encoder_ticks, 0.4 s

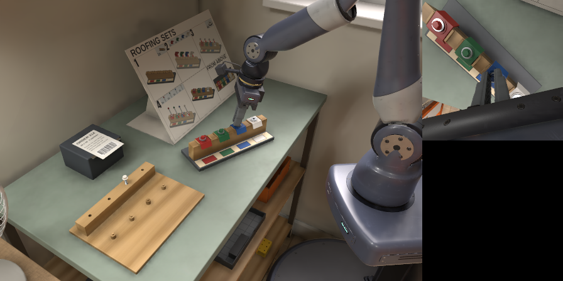R joints 38 24 103 11 43 -44, 398 -230 86, 21 -1 -98, -2 -100 0, 9. Torso joints 454. Base. Camera 554 617 672, -8 -79 -61, -100 9 1
2482,2324,3225,2168,2535,1548,9,454,0,0,2048

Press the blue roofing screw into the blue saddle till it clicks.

2481,2326,3225,2168,2532,1548,24,455,0,0,2048
